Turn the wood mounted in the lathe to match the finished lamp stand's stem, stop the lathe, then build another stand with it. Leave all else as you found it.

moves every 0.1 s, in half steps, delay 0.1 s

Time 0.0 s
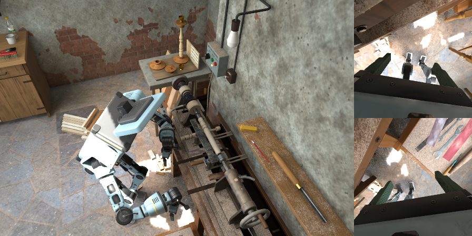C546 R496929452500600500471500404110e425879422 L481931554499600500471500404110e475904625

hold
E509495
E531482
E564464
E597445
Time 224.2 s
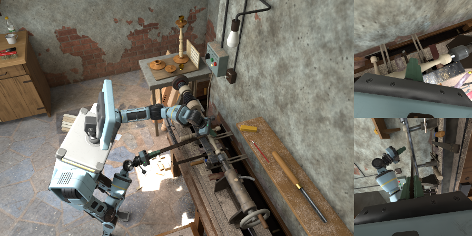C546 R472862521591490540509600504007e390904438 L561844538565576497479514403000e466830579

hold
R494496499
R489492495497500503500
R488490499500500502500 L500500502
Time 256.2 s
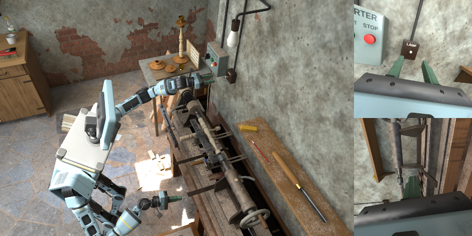C546 R504869444597514519492595471000e399877378 L561785605599498512512494401048e444827617

R483474465468502515500 L499504389500520516500
R491484461468502515500 L495504388502522517500
R496488456466500515500e510442463 L488504391504522517500
R501490451466500515500e508440465 L482504391504522517500
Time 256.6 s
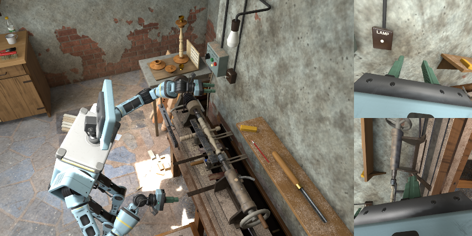C546 R501864436595529512481584448000e402864369 L560786581599510496497495400048e450824611

R502490445468500515500 L476506392506522518500
R506488440467500517500 L471504393511522517500e521478472
R505486433467500517500 L466508396512524517500e518476473
R506484430467498517500 L460508398512524517500e519480472
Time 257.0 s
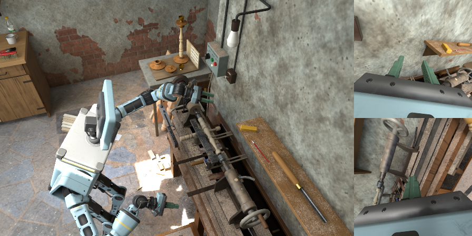C546 R501861423591542503473565429000e402853363 L554788557595524481481500402048e454820605

R503480423469498518500 L453510399514524518500e517480471
R500476418469498520500 L451514401516524518500e517480469
R495466413471498520500 L446512405517524516500e515478471
R488464411470498522500 L441520410521526517500
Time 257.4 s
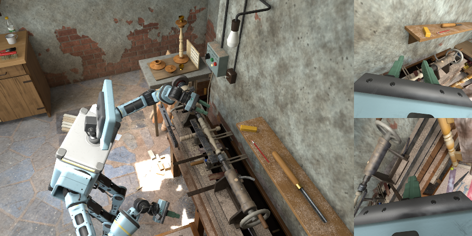C546 R502857406584554493467542416000e399842358 L544790535586539468463507407048e458815599

R482452410472496522500 L435516417521526515500
R475454412476494523500 L434522421523524516500
R468448415479494522500 L432522429523524516500
R462446417481492520500 L428522436525524516500
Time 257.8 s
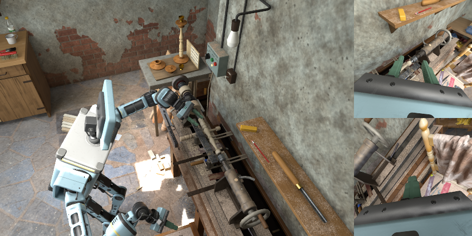C546 R497847387575565485465519408000e393832355 L529794517574554461445516418048e461811592

R454444424485490519500 L429524445525522514500
R450444431489490520500 L429524451526522512500
R452448442492490517500 L430524457528522513500e506476475
R457456453493490513500 L428526463527522515500e504472474
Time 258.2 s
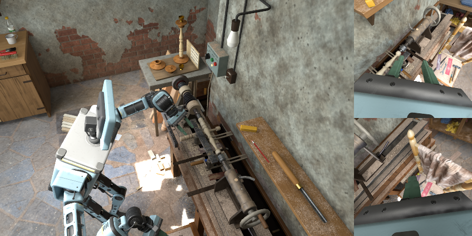C546 R487834371566573483470505405000e386826352 L514800506561569461430525433048e462807585

R466468468496492507500 L429526471528520513500
R479482483499494504500 L432526476530520511500
R490494491 L432528482530520513500e502478472
R498496498 L433524487528518513500e493464486
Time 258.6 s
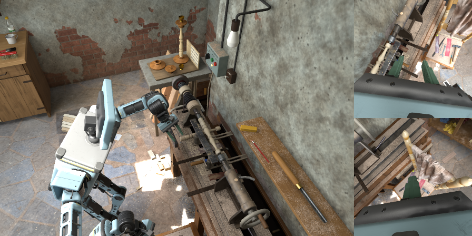C546 R481829364563576485476501403000e382824351 L498805500549582469418531451048e463802580

L442522493526516510500e488456491
L451516499525514508500e488460491
L465510500517510506500e489466495
L480510499511506505500e492480498
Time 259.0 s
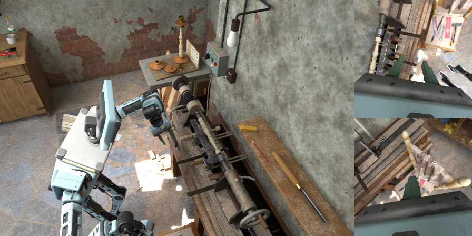C546 R481828364563576485476501403000e382824351 L486810498540589481411533467048e460793578

L492502500e496490499
L498502500e500500500
Le500500502
hold
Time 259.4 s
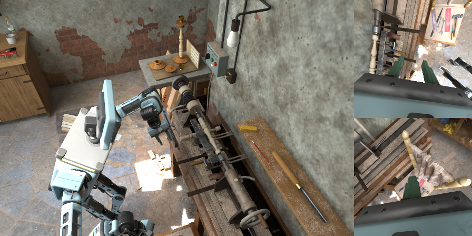C546 R481828364563576485476501403000e382824351 L484810498539591483410533470048e460792578

B501500501
B507501507
B517504519
R506502501500500502500 L506502501 B530507533
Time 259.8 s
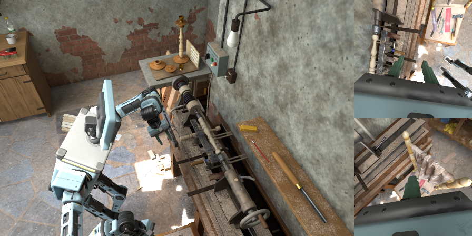C546 R484828366564576486477501403000e389824352 L485810500539590484411533469048e461792581

R510504502 B542509545
B551511554
B557513561
B560515566
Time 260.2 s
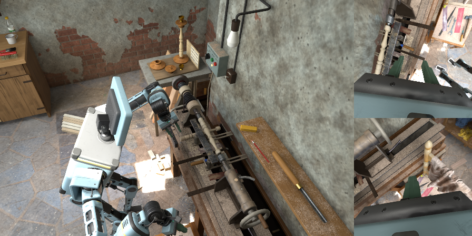C546 R522828387564577495491501400000e433824360 L504810520541591489416533456048e468792597

B561516568
B560515566
B556514561
B549512554
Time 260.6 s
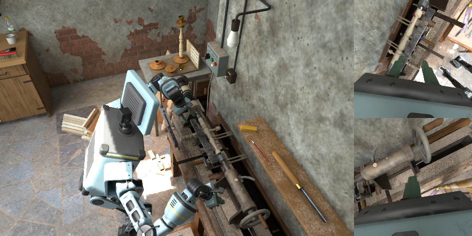C546 R568828426564577508512501401000e486824381 L524810552542591498427532440048e473792620

B540509544
B529506533
B517504520
hold
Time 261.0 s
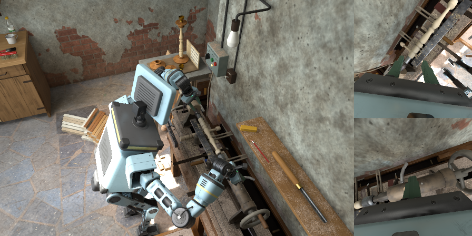C546 R593829453562577516524501403000e512824396 L533811574542591503435532431048e473792633

hold
hold
hold
hold
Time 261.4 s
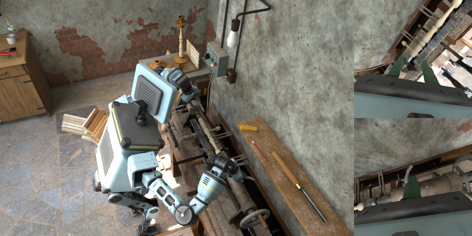C546 R592828453562576516524501403000e511824396 L532810573542591503435533431048e473792632

hold
hold
hold
hold
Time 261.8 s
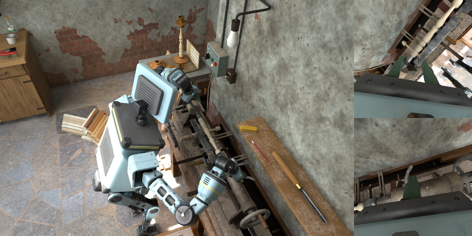C546 R592828454562577516524501403000e512824396 L532810574542591503435533431048e473792633

hold
E496502
E476508
E445518
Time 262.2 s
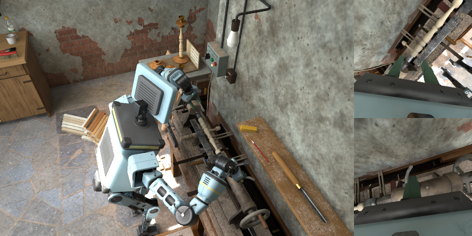C546 R592828454562577516524501403000e512824396 L532810574542591503435533431048e473792633

E413528
E392535
E390536
E407530
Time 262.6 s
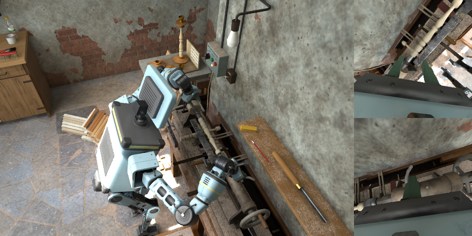C546 R592828454562577516524501403000e512824396 L532810574542591503435533431048e473792633

E440519
hold
hold
hold
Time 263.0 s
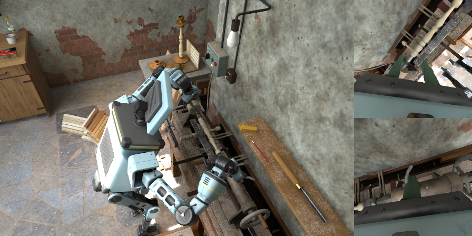C546 R592828454562577516524501403000e512824396 L532810574542591503435533431048e473792633

hold
hold
hold
R514518503 L504506494500502502503
R530536506 L511516487502506506500
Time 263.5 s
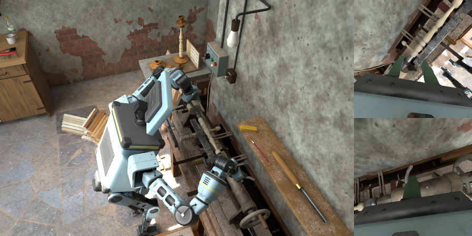C546 R593830454562576516524501403000e512825396 L532811574542591503435532432051e474792632

R543554509 L520530475501512512500
R549562510498502500500 L526542468503516516500
R543564509 L533552460503518518500
R531558508 L535556454503520520500
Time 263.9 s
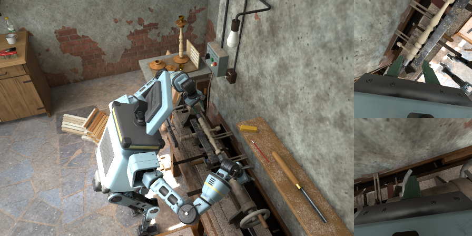C546 R603842456562577515524500403000e516829400 L538819567531595500424525440051e481796626

R517548509 L536556452504522522500
R509536511 L535556454504522522500
R507518519 L535556456503522520500
R508514527 L535556456503522520500
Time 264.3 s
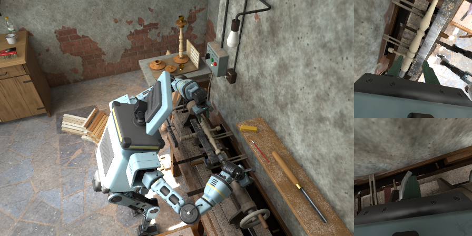C546 R605849458563576515523500403000e516831401 L545831556515599499412513454051e490801613

R509512539 L537552461503520520500
R509512549 L534548468503518518500
R506512561 L525536480501512512500
R501512568 L517522491499508508500
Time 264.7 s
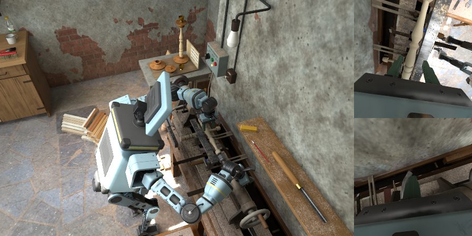C546 R606849461564576513521499402000e519832404 L551841548501600500406501467051e497806599

R496510560 L510510503
R493506536e511498513
R486502527e506494506
R484502527
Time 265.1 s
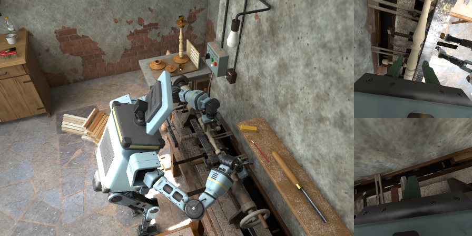C546 R604850471563576515523500403000e522832407 L553842548500600500405500468051e497806598

R489500519 L500500502
R497496508
R504474498
R509452493 L500500500
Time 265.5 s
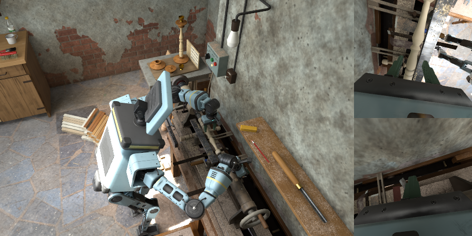C546 R604848473562577515524500403000e523832408 L553842548500600499405500468051e497806598

R507444490
R502450494
R500468496
hold
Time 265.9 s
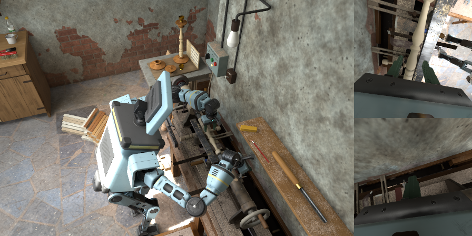C546 R604838471562577515524500403000e524828410 L553842548500600499405500468051e497806598

hold
hold
R498498494498498500540 L500512500
R497496486496494498540 L498524500
R492490473490488495539 L498532502e499512512
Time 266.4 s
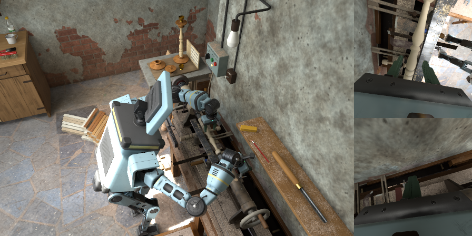C546 R604837470562577515525499403013e524828408 L553844548500600499405500468051e497808599

R487486459486482495500 L498534502e499510512
R484478445482476495500 L496532500
R481476436480472493500 L496530500
R479476434481472491500 L500526500
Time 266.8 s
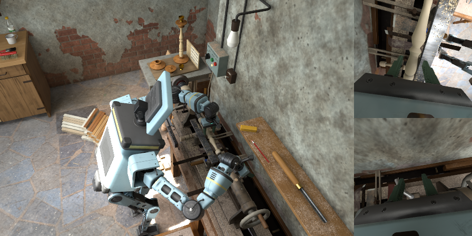C546 R601834460563576516539487409045e517826401 L552851548500600499405500468051e497811601

R479476434478472492500 L500520500
R479476434478470492500 L500512500
R479474432478470492500 L500510500502500500460
R479474432478472492500 L500506500502500500460
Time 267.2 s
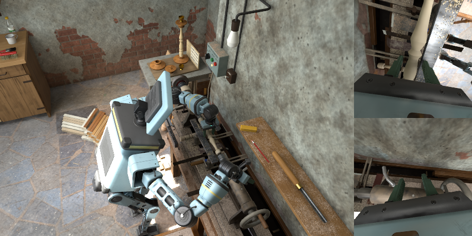C546 R597828446564574519556471423045e507824392 L552855549500600500405500468051e497813601

R481476432479472490500 L500502500500500500460
R483480433477470490500 L500500500500500500466
R487484435476470492500
R493490435476472492500
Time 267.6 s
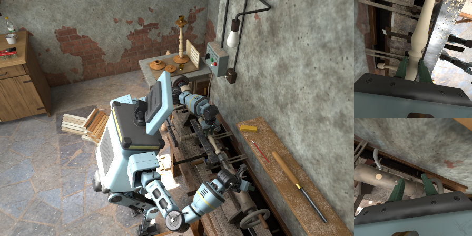C546 R593823431565573521569455443045e498822387 L552855548500600500405500468027e497813601

R501496434477472490500
R509504434477472490500
R513508435477472490500
R513510435477472490500
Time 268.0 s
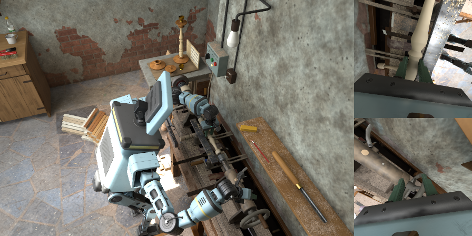C546 R593823417565572522575442468045e493821384 L552855548500600500405500468027e497813601

R513510433477472490500
R515510433477472490500
R515510435477472490500
R515510437477472490500
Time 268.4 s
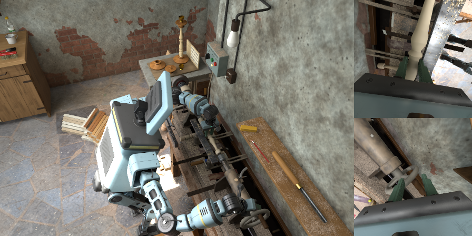C546 R597825402565572524575434495045e492821384 L552855548500600500405500468027e497813601

R515510437477474490500
R512510445479476490500
R509508455482480493500
R506504468488488495500
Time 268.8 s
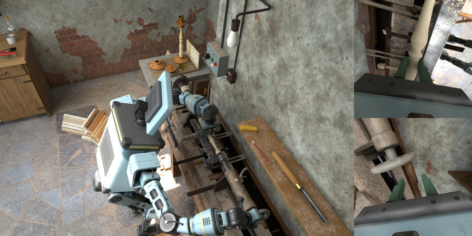C546 R600828389566571526568430519045e495821385 L552855548500600500405500468027e497813601

R503502482494492498500
R501500492496496498500
hold
hold
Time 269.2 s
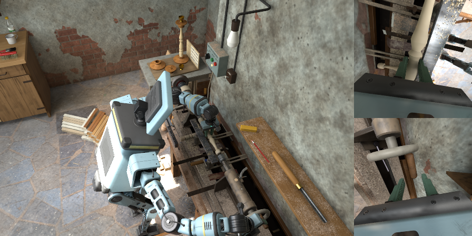C546 R600828386566571526566429526045e495822386 L552855548500600500405500468027e497813601

hold
hold
R500500498
hold
hold
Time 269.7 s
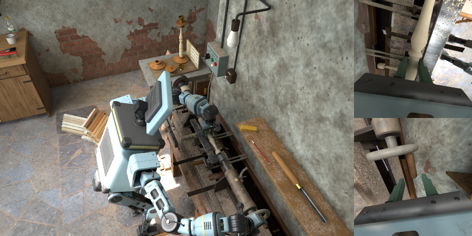C546 R600828386566571526566429526045e496822386 L552855548500600500405500468027e497813601

hold
R506506502
R514514505
R520522507
R523526510
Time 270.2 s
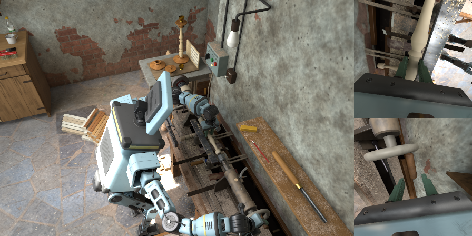C546 R603831387566571526566429526045e497822386 L552855548500600500405500468027e497813601

R525526510
R523526510e514502505
R521522510e514498505
R516516505
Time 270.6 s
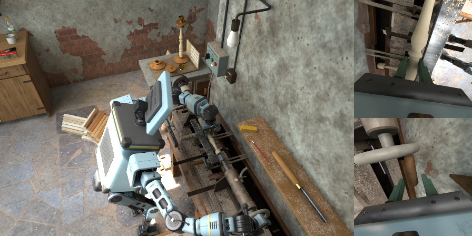C546 R608836389566571526566429526045e500823388 L552855548500600500405500468027e497813601

R510510503
hold
hold
R498498500500500500497
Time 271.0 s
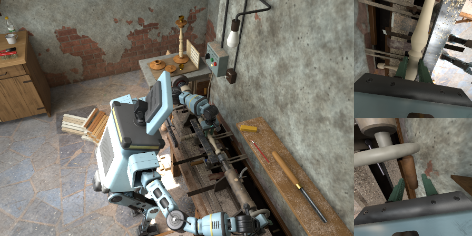C546 R610837389566571526566429526045e501823389 L552855548500600500405500468027e497813601

hold
R500500500500500500497
hold
R500500500500500500497
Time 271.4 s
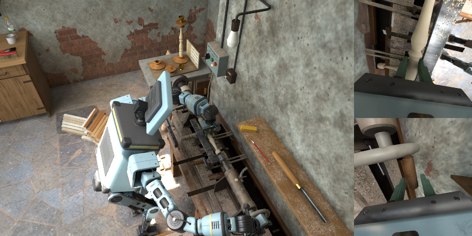C546 R610837389566571526566429526039e501823389 L552855548500600500405500468027e497813601

hold
R498500500500500500497
hold
R500500498500500500497
